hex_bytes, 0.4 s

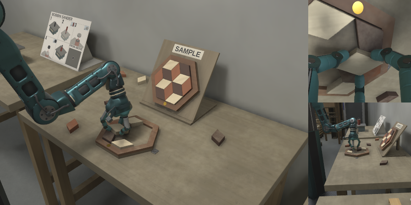R -173 696 987, -18 97 15, -66 -23 72, 46, tips 0 -29 152, 26 15 152, -30 17 152. Base. Camera 747, -2 51 86, 100 4 0

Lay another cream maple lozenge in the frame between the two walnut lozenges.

7FE7EE846800800800C938008008008068008067E0806805800800800
